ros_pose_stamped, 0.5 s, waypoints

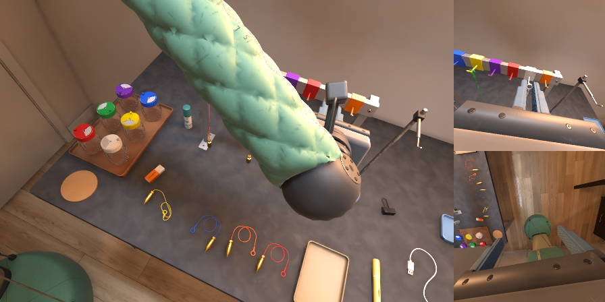R 542 42 568, 0 0 -100, 0 -100 0, 110. L 905 580 370, 12 93 -34, 99 -13 0, 12. Camera 801 220 714, -11 53 -84, 96 29 5
right_pose: {position: {x: 0.5420, y: 0.0417, z: 0.5682}, orientation: {x: 1.000, y: -0.001, z: -0.001, w: 0.001}}
right_gripper: {position: 0.1100}
left_pose: {position: {x: 0.9051, y: 0.5805, z: 0.3695}, orientation: {x: -0.615, y: -0.541, z: -0.431, w: 0.378}}
left_gripper: {position: 0.0117}

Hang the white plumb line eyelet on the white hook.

right_pose: {position: {x: 0.5418, y: 0.0421, z: 0.5683}, orientation: {x: 1.000, y: -0.001, z: -0.001, w: 0.001}}
left_pose: {position: {x: 0.9072, y: 0.5992, z: 0.3578}, orientation: {x: -0.610, y: -0.537, z: -0.438, w: 0.384}}
left_gripper: {position: 0.0000}
